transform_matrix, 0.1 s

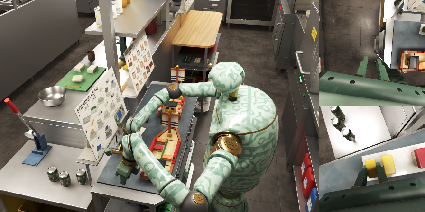R 622 -24 918, 41 -4 -91, -11 -99 0, 26. L 424 398 1177, 25 -5 -97, -18 -98 0, 24. Base. Camera 69 1137 2081, 22 -79 -57, -97 -26 -2
right matrix: 0.907 -0.114 0.405 0.622 -0.105 -0.993 -0.045 -0.024 0.408 -0.002 -0.913 0.918; gripper: 0.026
left matrix: 0.952 -0.176 0.250 0.424 -0.169 -0.984 -0.049 0.398 0.255 0.004 -0.967 1.177; gripper: 0.024
base: 0.000 0.000 0.000

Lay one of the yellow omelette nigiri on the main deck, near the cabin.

right matrix: 0.906 -0.115 0.407 0.619 -0.106 -0.993 -0.044 -0.024 0.409 -0.003 -0.912 0.933; gripper: 0.024
